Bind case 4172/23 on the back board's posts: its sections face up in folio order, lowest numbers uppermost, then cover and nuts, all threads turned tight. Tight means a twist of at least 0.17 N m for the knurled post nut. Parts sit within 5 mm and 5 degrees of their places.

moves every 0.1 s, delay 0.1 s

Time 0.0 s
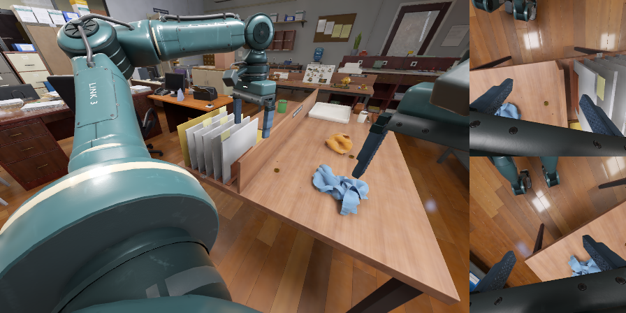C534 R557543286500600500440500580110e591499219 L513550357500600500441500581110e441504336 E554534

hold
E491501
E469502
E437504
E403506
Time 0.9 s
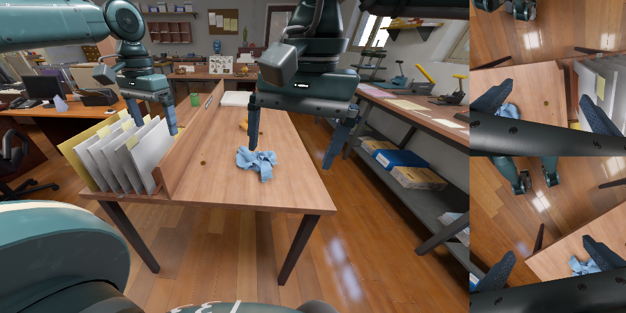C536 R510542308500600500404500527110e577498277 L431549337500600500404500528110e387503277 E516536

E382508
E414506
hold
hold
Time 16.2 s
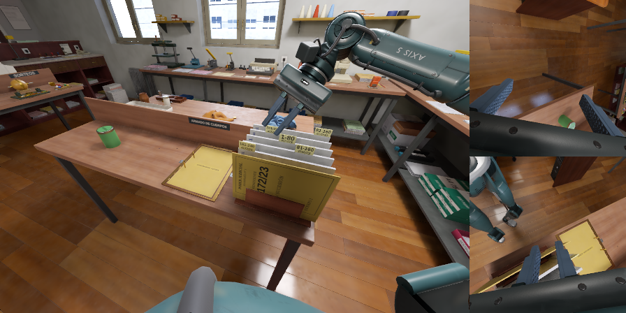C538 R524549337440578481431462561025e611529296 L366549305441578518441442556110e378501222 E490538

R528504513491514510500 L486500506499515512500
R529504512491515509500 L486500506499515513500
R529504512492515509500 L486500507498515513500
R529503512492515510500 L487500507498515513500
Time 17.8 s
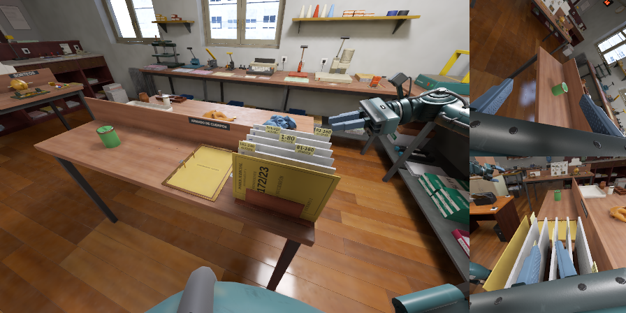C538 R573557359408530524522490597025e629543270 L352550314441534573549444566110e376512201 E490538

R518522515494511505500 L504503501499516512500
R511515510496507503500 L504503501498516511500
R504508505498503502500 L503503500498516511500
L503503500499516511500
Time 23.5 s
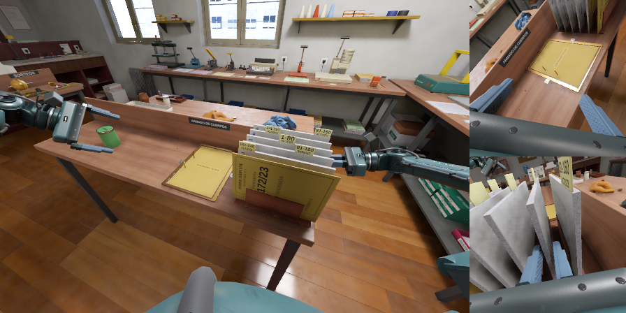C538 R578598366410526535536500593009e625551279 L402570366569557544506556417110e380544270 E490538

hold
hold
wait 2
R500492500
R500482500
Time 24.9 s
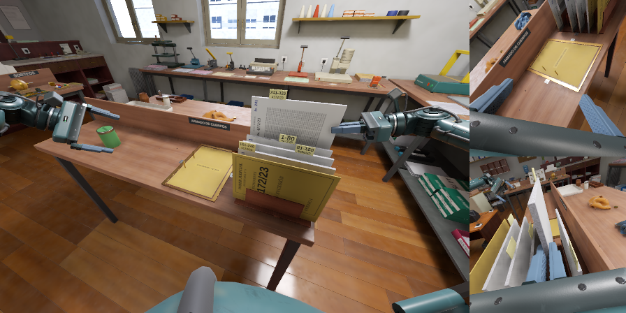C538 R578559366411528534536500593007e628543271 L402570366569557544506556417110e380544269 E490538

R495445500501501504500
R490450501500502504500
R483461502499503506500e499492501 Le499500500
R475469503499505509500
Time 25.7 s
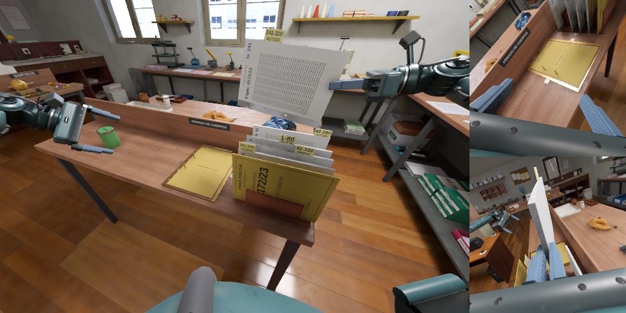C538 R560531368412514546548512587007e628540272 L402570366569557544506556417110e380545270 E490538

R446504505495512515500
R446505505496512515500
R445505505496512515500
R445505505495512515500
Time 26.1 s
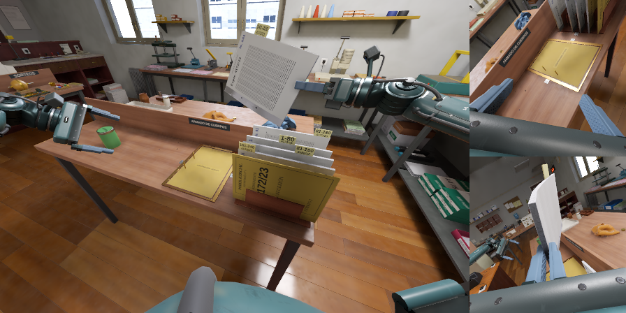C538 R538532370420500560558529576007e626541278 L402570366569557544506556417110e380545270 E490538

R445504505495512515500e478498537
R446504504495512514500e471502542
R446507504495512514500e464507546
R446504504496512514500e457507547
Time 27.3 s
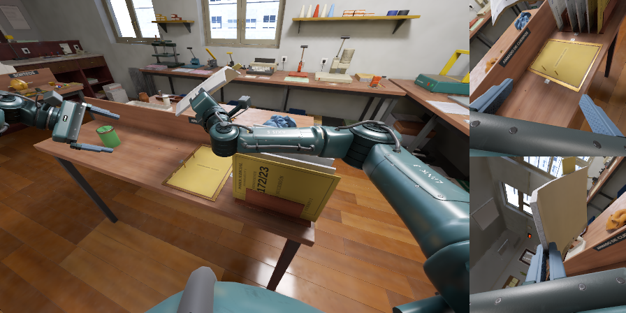C538 R471539376472481594551580531007e559553320 L402569366569557544506556417110e381544269 E490538

R466520498497510516500e442518493
R474525497498510516500e450519489
R481532495499509516500
R489536493499508516500
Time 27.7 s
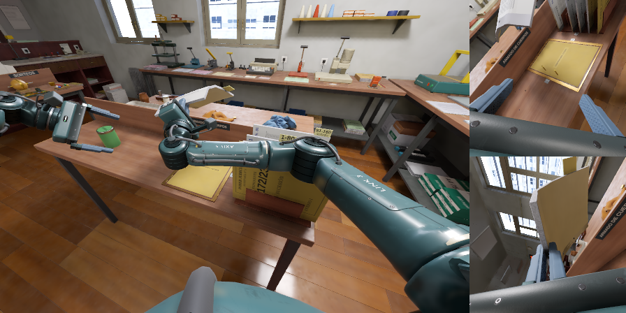C538 R458549375492483598535592519007e536561316 L402570366569557544506556417110e381544270 E490538

R497543491499508516500
R503548490500508516500
R507552490501507516500
R510554489501507517500e488527482
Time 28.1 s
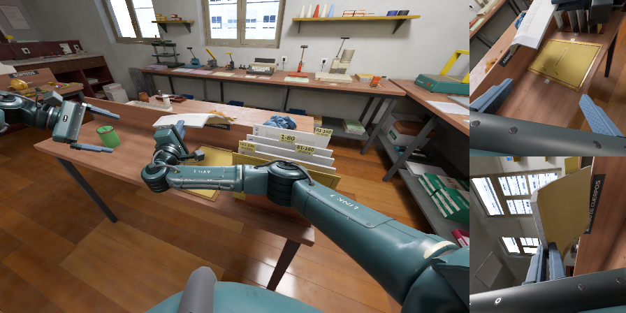C538 R457568372508485599514598513007e527574308 L402569366569557544506556417110e381544270 E490538

R511554488500507516500
R509551488500506514500
R505546487501503510500
R501540488502501505500
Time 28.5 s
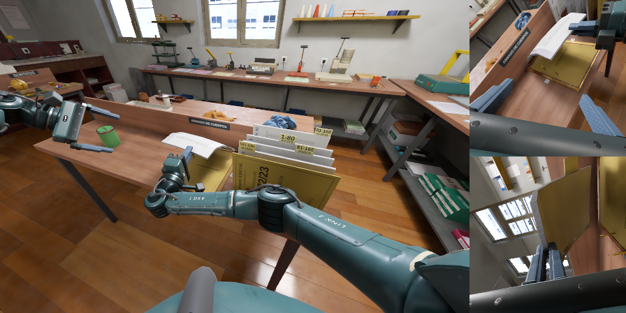C538 R461591367520490598493599512007e523584300 L402569366569557544506556417110e381544270 E490538

R499534489502499502500
R498527491501498501500
R498519493
R499512495
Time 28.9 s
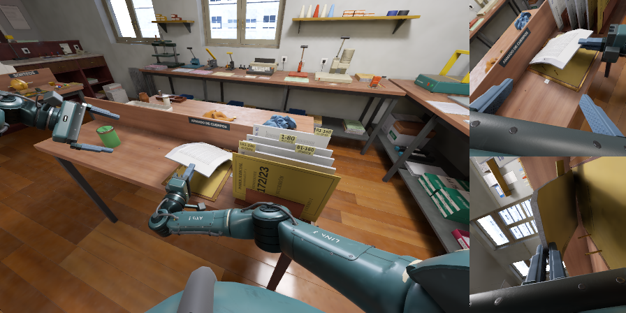C538 R460604363518490598489599512007e521589295 L402569366569557544506556417110e381544270 E490538

R500506498501500500500
hold
hold
hold
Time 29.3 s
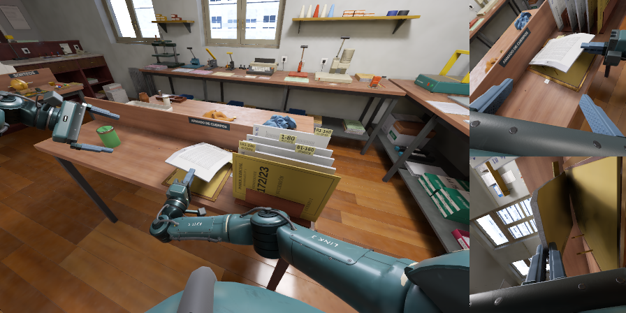C538 R460607362518490598489599512007e521590294 L402569366569557544506556417110e381544270 E490538

R499501498
R498503496502499500500
R497504495
R497504496
R498502497501499500500
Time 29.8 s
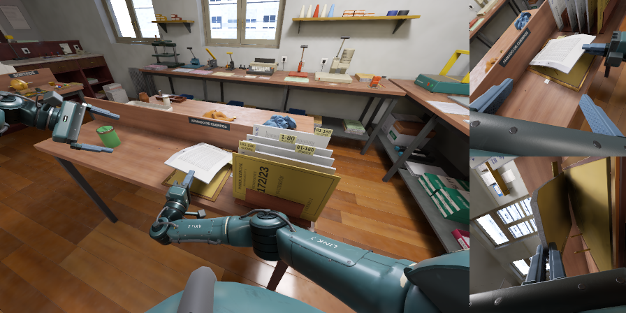C538 R459608361517489598488599513007e520591293 L402569366569557544506556417110e381544270 E490538

hold
hold
hold
R500503500
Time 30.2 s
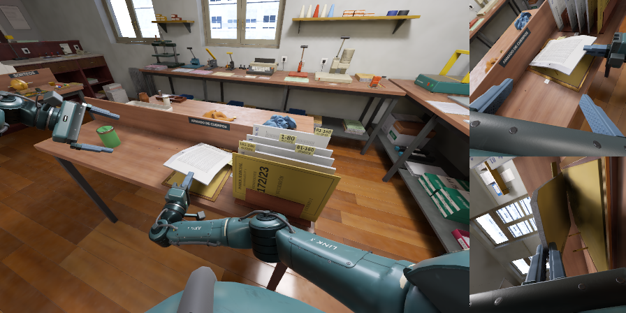C538 R459609360517490598488599512007e520591293 L402569366569557544506556417110e381544270 E490538

R500506500501499501500
R500508499
R501507499502499500500
R500506499
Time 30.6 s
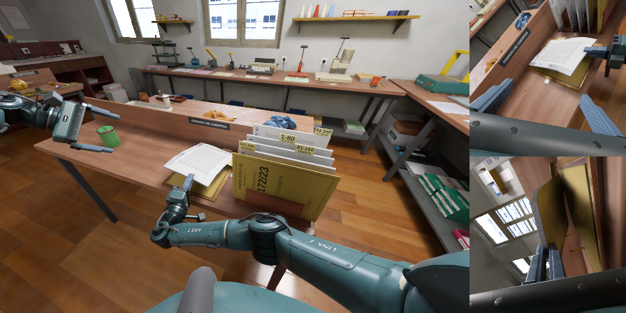C538 R459612360516489598488598513007e520592292 L402569366569557544506556417110e381544270 E490538

R499505499501499500500
R499504498
R500504498
R501504498
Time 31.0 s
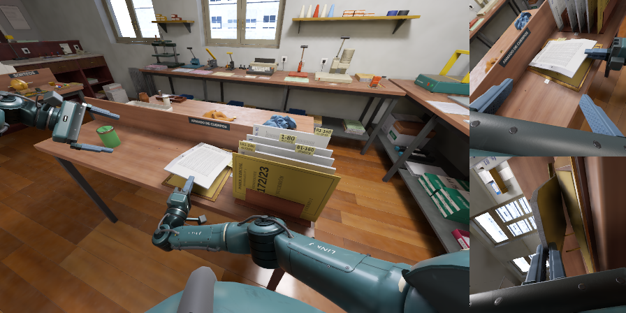C538 R459614359515489598488598513007e519592291 L402569366569557544506556417110e381544270 E490538

R502505499501499500500
R502505500
R501504501
R499504501
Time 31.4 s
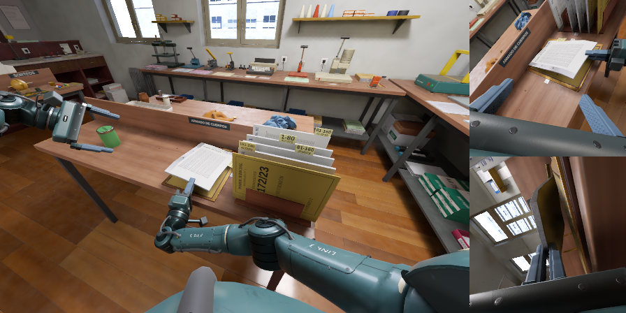C538 R459617359514489598487598513007e519593290 L402569366569557544506556417110e381544270 E490538

R499505500
R499505499
R500504498
R501504498
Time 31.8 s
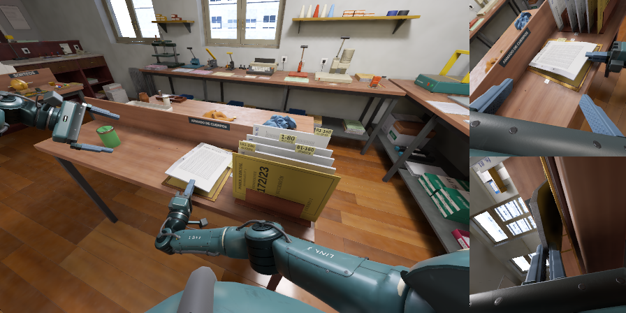C538 R459619359514489598487598513007e518593288 L402569366569557544506556417110e381544270 E490538

R502504499
R503503500499499498500
R502501501497499495500
R502499502495499492500
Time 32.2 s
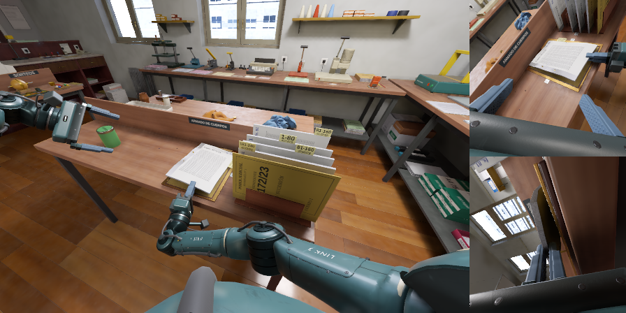C538 R459621359512491599491599510007e520594289 L402569366569557544506556417110e381544270 E490538

R500498502494498490500e512497512
R501498501493498489500
R501497500493499488500
R502498500494499490500
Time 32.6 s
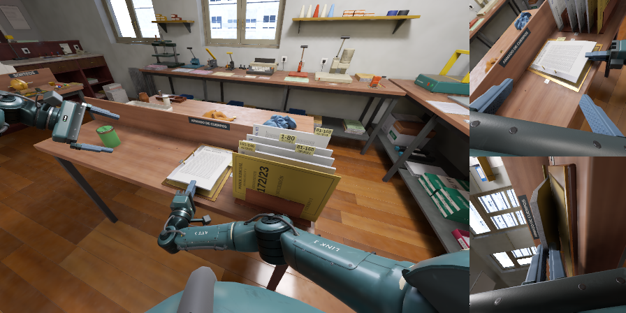C538 R460620359509500600506600499007e525593294 L402569366569557544506556417110e380544269 E490538

R502499501494499492500
R502503501496500498500
R501507500498501504500
R500509499499502507500
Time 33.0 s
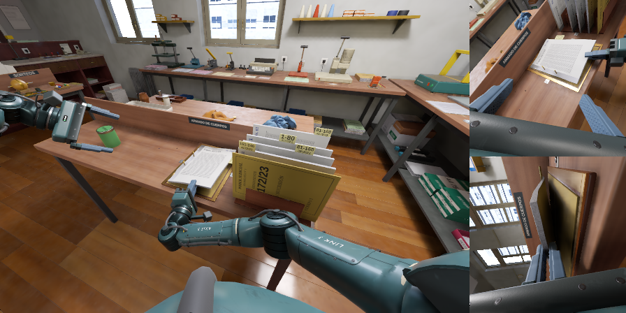C538 R460621359508507599510599493007e527593295 L402569366569557544506556417110e381544270 E490538

R499506499500502506500
hold
hold
R500500499499501500500
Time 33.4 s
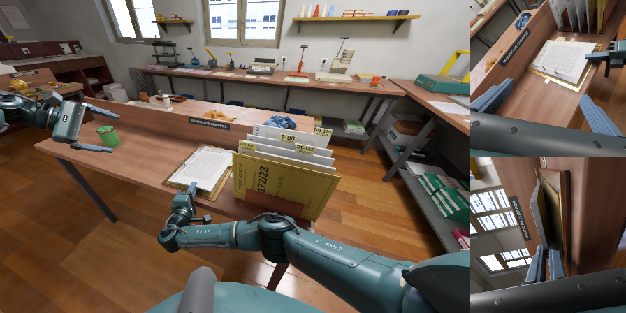C538 R460623359509507599504600492007e526594293 L402569366569557544506556417110e381544270 E490538

hold
hold
hold
hold
R500499500500500500510
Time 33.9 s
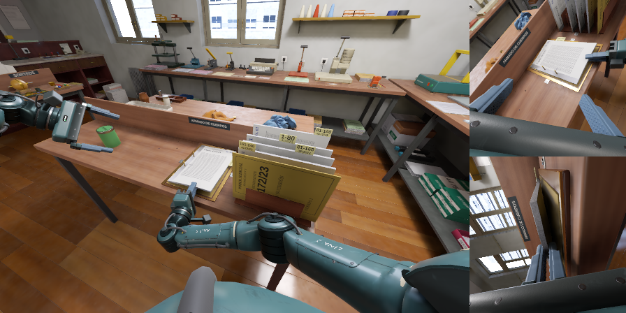C538 R460623359509509599504600491007e525594293 L402569366569557544506556417110e381544270 E490538

R500498499500500500507
R500497498
R501498496
R503498486
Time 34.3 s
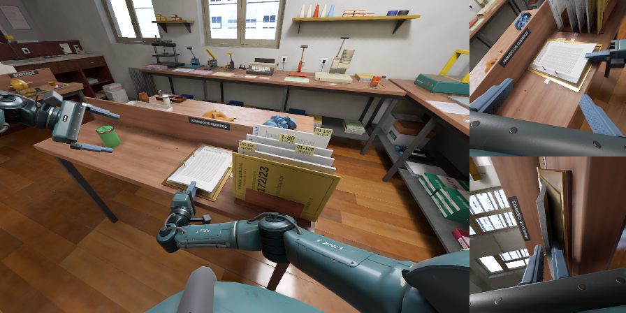C538 R460622358509509599503600491014e526594294 L402569366570557544506556417110e381544270 E490538

R504498476500500499512
R503496473501499498500
R500489477501498497500
R493475487502495493500e504492510
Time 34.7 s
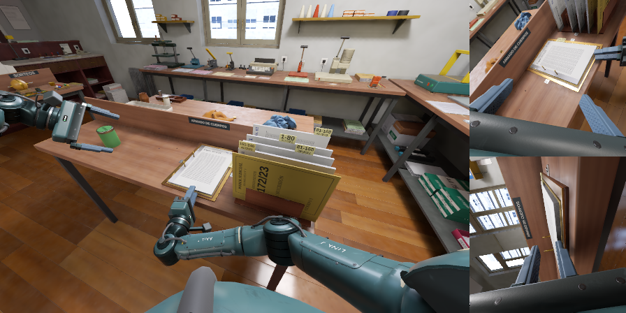C538 R461620349508508599506599492026e530597293 L402569366570557544506556417110e381544270 E490538

R485460496502493488500e501482518
R480450503503491486500e499476521
R478447504503490485500e499474521
R478446505503490484500
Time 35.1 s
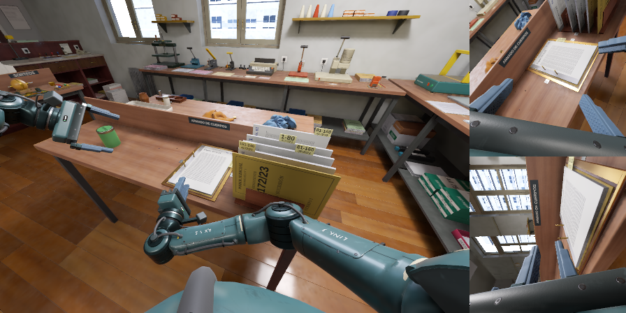C538 R454601348496504600525597498026e530588301 L402569366570557544506556417110e381544270 E490538

R478446505503489484500
R478445505504489484500
R480447505504489484500
R484450504504489485500e502465517
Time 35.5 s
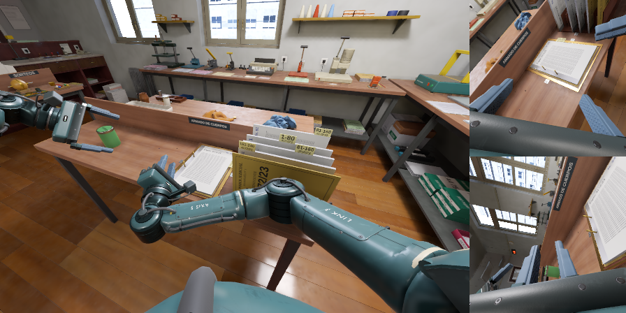C538 R445578350481501598547588508026e529575309 L402569366570557544506556417110e381544270 E490538

R489454503504489485500
R497459502504489486500
R504465502504489486500
R512471501505488487500
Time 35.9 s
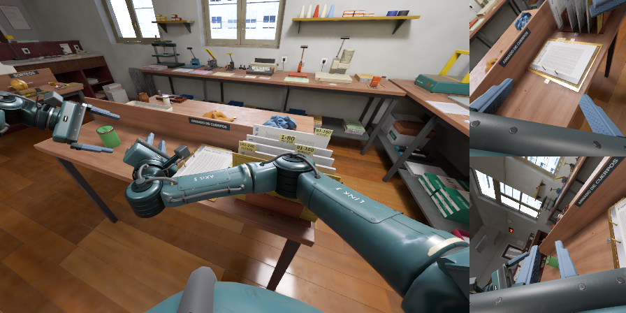C538 R443559351464501593563574523026e535562316 L402570366570557544506556417110e381544270 E490538

R519476501506488488500
R528482501506488488500
R534487499506488488500
R542493498506487489500e564482502
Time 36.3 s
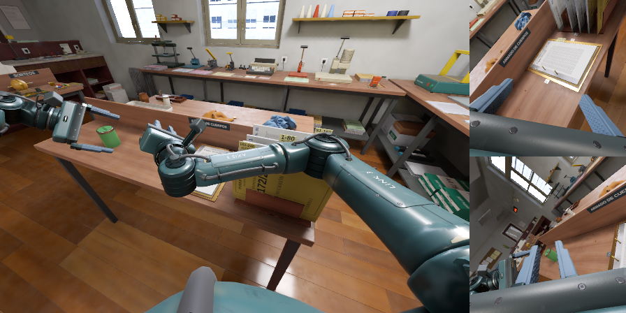C538 R453553351450501587569561539026e555554320 L402570366570557544506556417110e381544270 E490538

R548497497506487490500e571484495
R552500498507487491500e575486486
R554502497507487490500e579487477
R555503497507487490500e575487468
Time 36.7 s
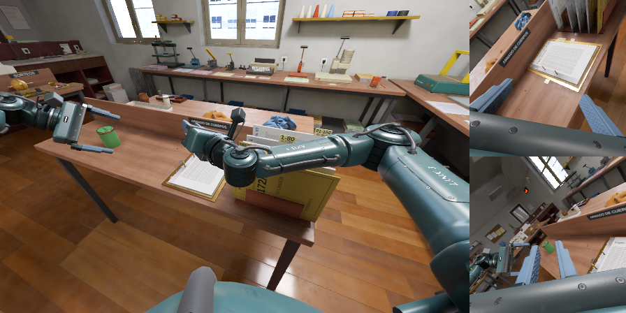C538 R475553349435501576567546558026e586548315 L402570366570557544506556417110e380545270 E490538

R555503497506487491500
R555502497506487491500
R555502496507487490500
R555502496507486490500
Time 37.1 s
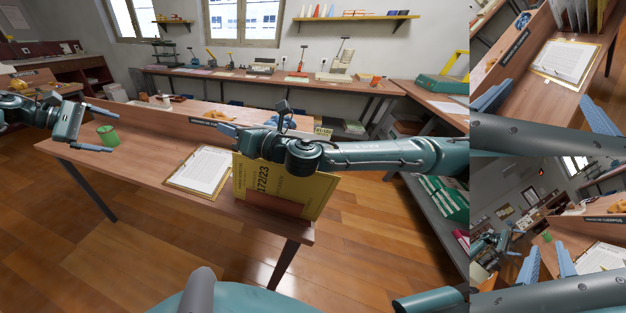C538 R498553348422504562561530574026e614543295 L402569366570557544506556417110e380544270 E490538

R555503496506486490500
R555503496507487491500
R554503496507487491500
R555503496507486490500
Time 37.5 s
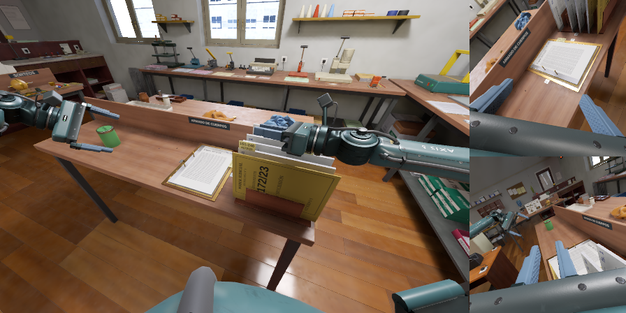C538 R521554346412510547548514586026e628542273 L402569366570557544506556417110e381544270 E490538

R556503495506486490500
R557504495506486490500
R555505495506487490500
R552508492505490492500
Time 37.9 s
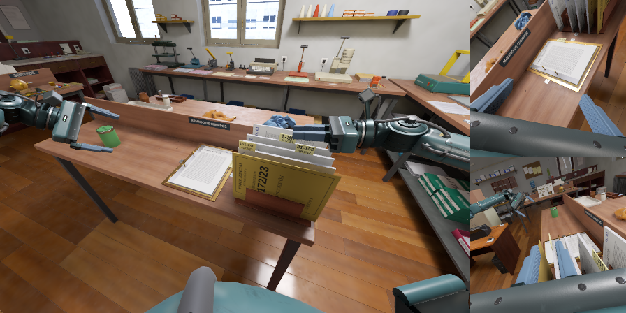C538 R545556344407520531532499595026e632543260 L402569366570557544506556417110e380544270 E490538

R549513487502495494500
R542518481499501496500
R536521478497506498500
R525518481497507500500
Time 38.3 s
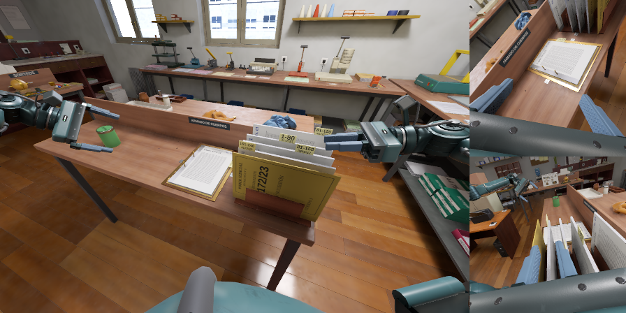C538 R564563337408525531532497595026e634545247 L402569366570557544506556417110e380544270 E490538

R515512488497505500500
R507506494
hold
hold
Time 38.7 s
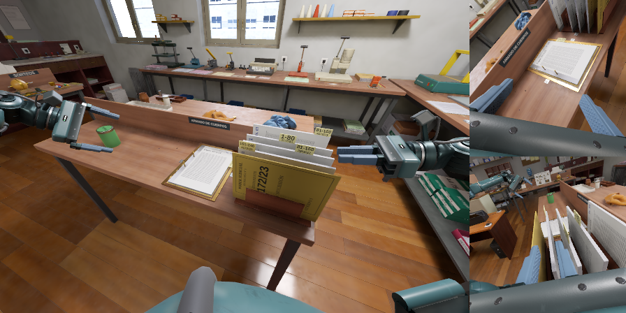C538 R568566333410526535536500593026e634546241 L402569366570557544506556417110e381544270 E490538

hold
R500508501
R500517501
R499528501
R499534501
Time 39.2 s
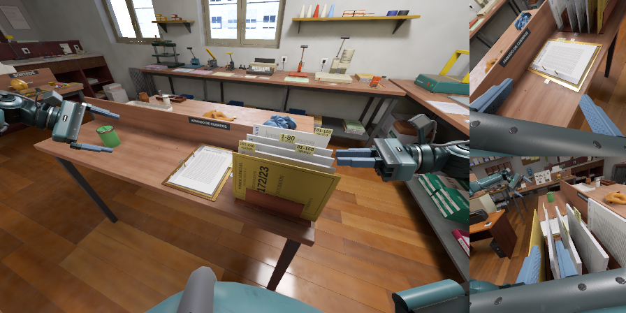C538 R568570334410526535536500593026e634546242 L402569366569557544506556417110e381544270 E490538

R498539501
R498541501
R498540501
R498536501
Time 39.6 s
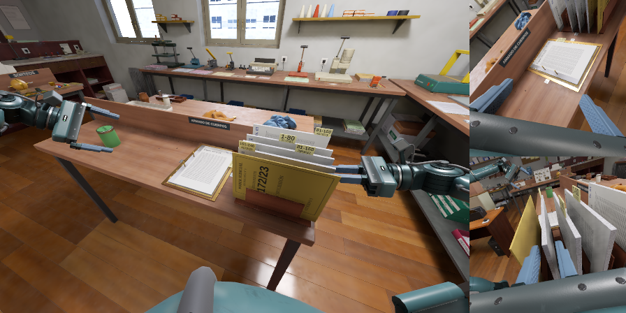C538 R567587334410526534536500593026e634546248 L402569366569557544506556417110e381544270 E490538

R498527500
R499517500
R500508500
hold
